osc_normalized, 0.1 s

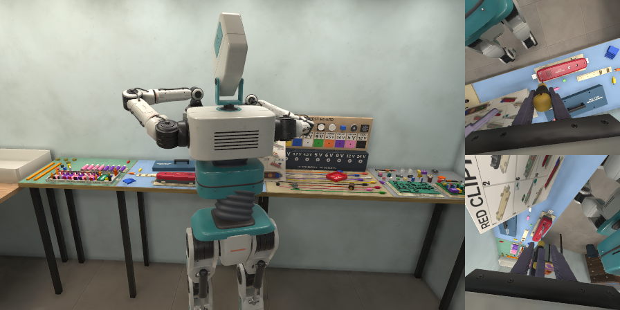R 390 -18 254, 0 68 -73, -100 0 0, 44. L 395 91 223, 0 0 -100, 41 91 0, 35. Base. Camera -1049 264 712, 91 -23 -35, -24 -97 2

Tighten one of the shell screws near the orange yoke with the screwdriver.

[0.000, 0.000, 0.000, 0.000, 0.000, 0.000, 0.32, 0.004, 0.006, 0.006, -0.003, -0.016, 0.198, 0.98, 0.000, 0.000, 0.000]
